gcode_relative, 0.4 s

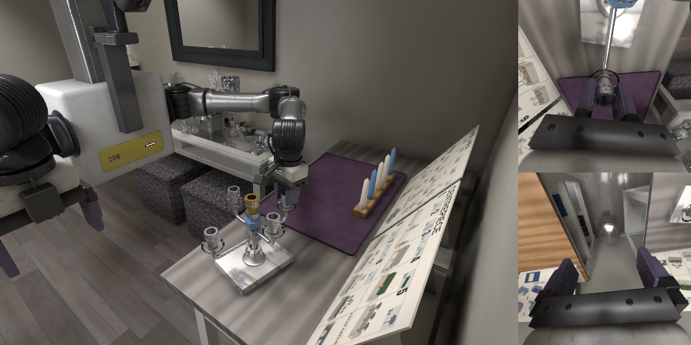R 500 -340 332, 0 0 -100, 0 100 0, 94. L 564 138 170, 0 0 -100, -96 27 0, 29. Base. Camera 905 -400 593, -55 68 -48, 79 62 -2

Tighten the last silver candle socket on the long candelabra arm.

T2 G91 G1 X0.6 Y0.4 Z-0.2 A-0.3 B-0.2 C-46.0 S0.1
